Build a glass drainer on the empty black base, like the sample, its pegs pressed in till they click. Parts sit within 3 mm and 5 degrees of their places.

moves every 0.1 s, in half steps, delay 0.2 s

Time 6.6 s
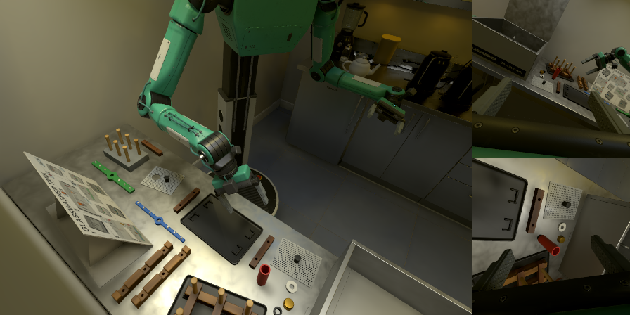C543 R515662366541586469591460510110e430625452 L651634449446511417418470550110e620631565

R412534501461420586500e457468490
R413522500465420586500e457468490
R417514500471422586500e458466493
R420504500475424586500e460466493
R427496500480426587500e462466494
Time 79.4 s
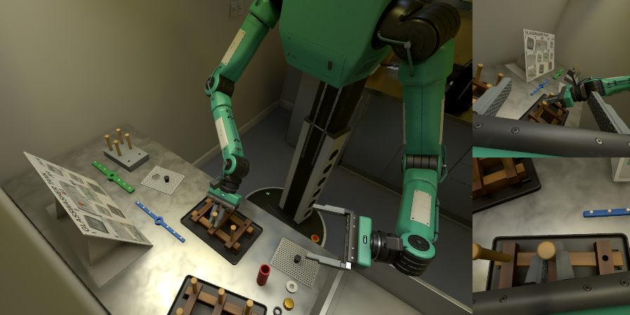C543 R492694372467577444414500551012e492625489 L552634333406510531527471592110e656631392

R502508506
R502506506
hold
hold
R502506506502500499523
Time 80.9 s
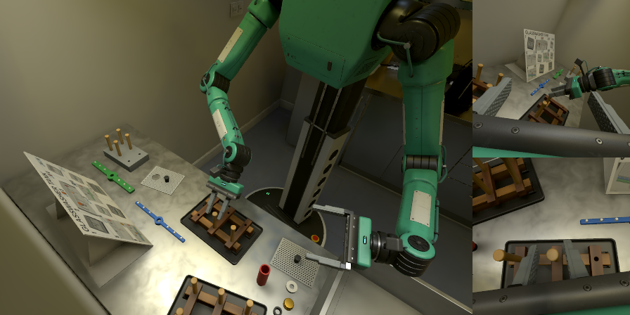C543 R489675375466578447416500554036e486622492 L552634332406510531527470592110e657631392

R430490576500518500500
R426496581500518500500
R425498579500520500500
R425500579500520500500
R428500580500522500500
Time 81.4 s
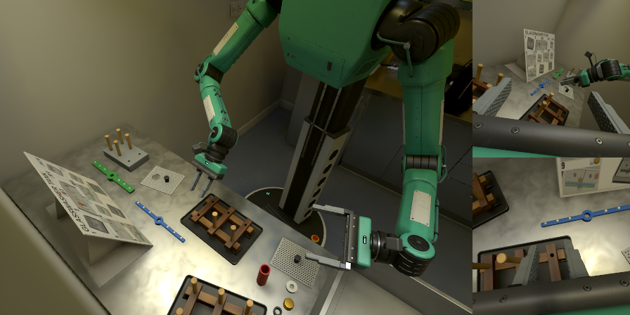C543 R470673395457578454427500568036e479619509 L552634332406510531527470592110e657631392

R428500580500522500500e493490562
R428498580500520500500
R426500581500522500500
R425500579498522501500
R428500580500520500500
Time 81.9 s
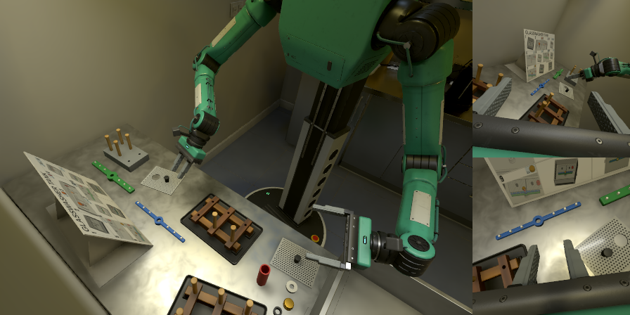C543 R451673415450578463441501581036e475615527 L552634332406510531527470592110e657631392

R429500581500520500500
R426498581500522500500
R428498580501522502500
R428500580501522502500
R428500580500522500500
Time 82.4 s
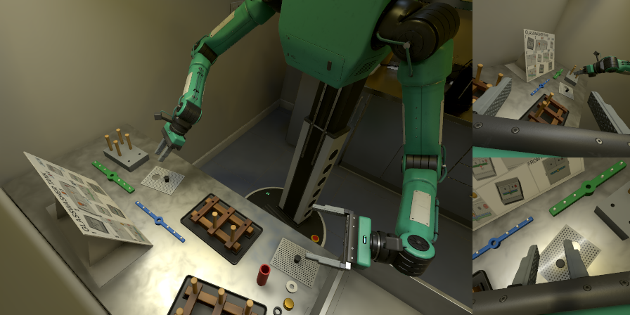C543 R431673437443578473458501591036e473608541 L552634332406511531527470592110e657631392

R429498581500520500500
R429498581500520500500
R429500581500520500500
R429498579500520500500
R431504577500520500500
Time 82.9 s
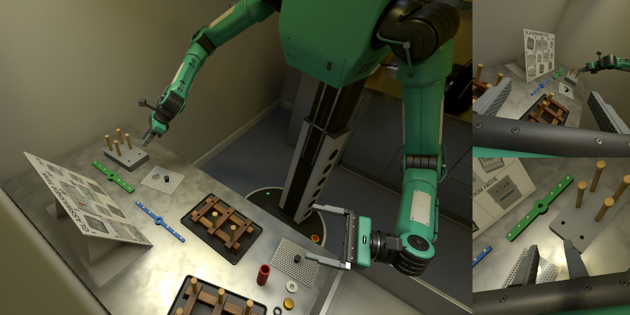C543 R410673459439578485477501597036e471601551 L552634332406511531527470592110e657631392

R431512577500522500500
R444530565501522502500
R466556537501522502500
R477568513500516500500
R476564501500508500500
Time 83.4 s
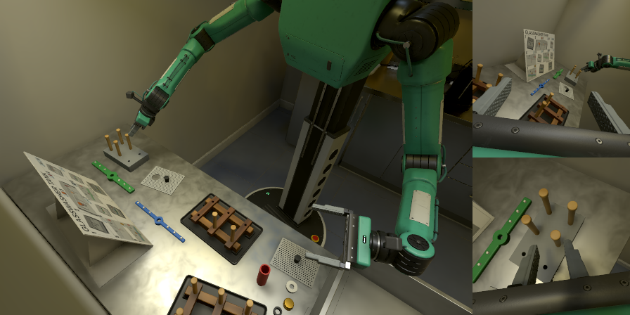C543 R394681477437578498497501600036e471601552 L552634333406511531527470592110e657631392

R472554499
R472542499
R483528501
R496512501
hold
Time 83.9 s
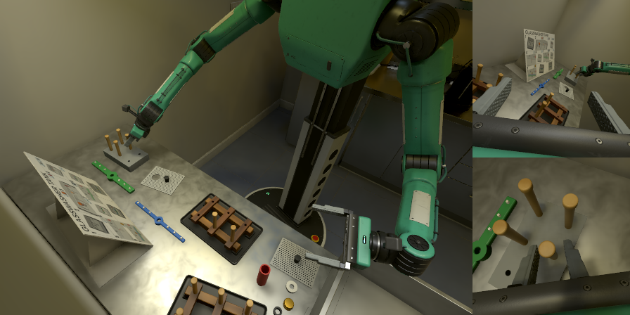C543 R386695477437578500501500600036e471607541 L552634332406511531527470592110e657631392

hold
hold
R501498502500500500465
hold
hold
hold
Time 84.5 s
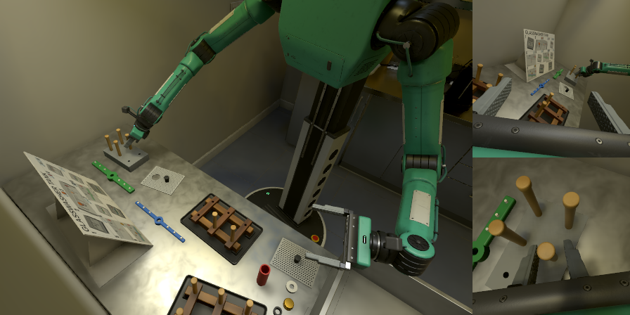C543 R386695477437578500501500600013e471607541 L552634332406511531527470592110e657631392

hold
hold
R500488500
R500470500
R501454502
R503442500
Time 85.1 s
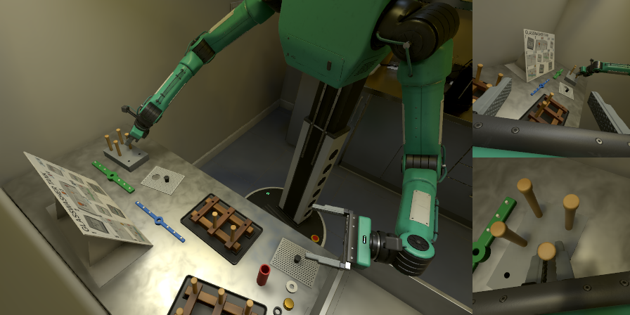C543 R386691477437578500501500600012e471606542 L552634332406511531527470592110e657631392

R516444488500494500500
R537460463500484500500
R557478440500478500500
R567488430500480500500e509516493
R571494426500480500500
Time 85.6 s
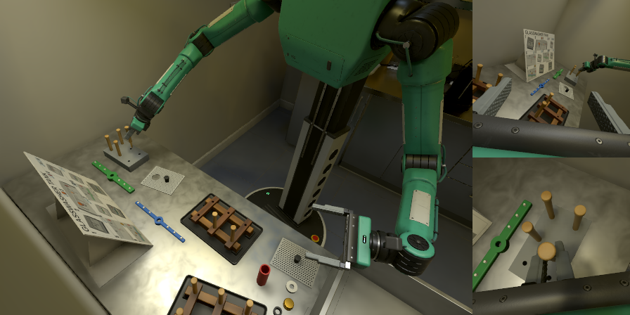C543 R395681468438578493489500599012e470602547 L552634333406511531527470592110e657631392

R573496425500478500500
R574498426500476500500
R574500426498476501500
R573498425498476501500
R574498426500476500500
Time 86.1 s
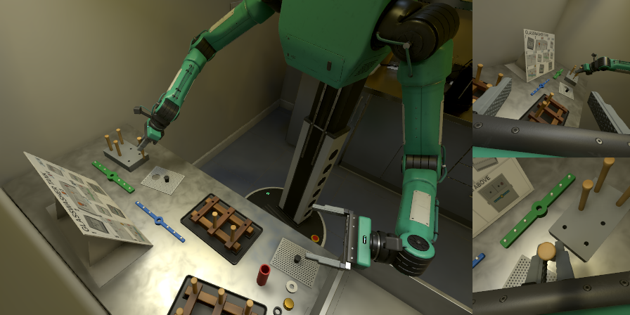C543 R413680449440578481470500595012e472607543 L552634332406511531527470592110e657631392

R574498426500476500500
R576498425500476500500
R573498425499476498500
R573498425499474498500
R574498426500476500500
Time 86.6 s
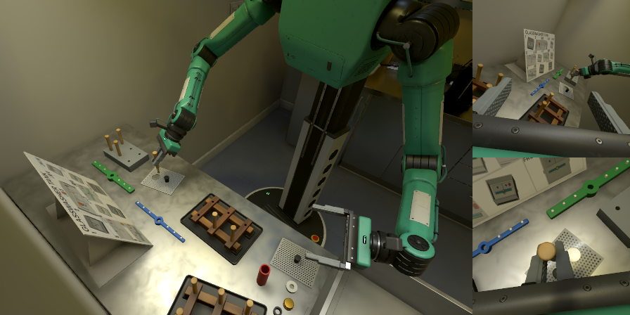C543 R434680427446578468449500586012e473612534 L552634332406511531527470592110e657631392

R575498428500476500500
R575498428500476500500
R574498426500476500500e513518449
R574498426499476498500
R575498428499478498500
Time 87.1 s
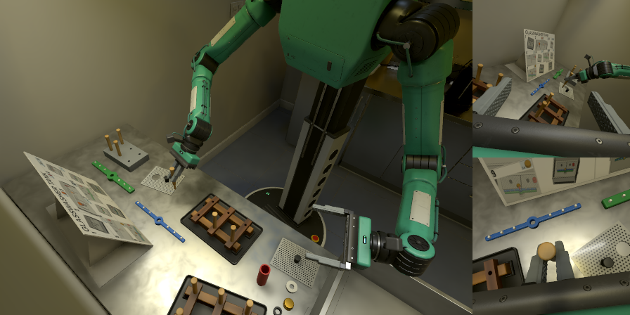C543 R456681404456578455429500570012e476616521 L552634332406511531527470592110e657631392

R575498428498480501500
R574502429498480501500
R562504443500480500500
R541508465500480500500
R520506484499486498500
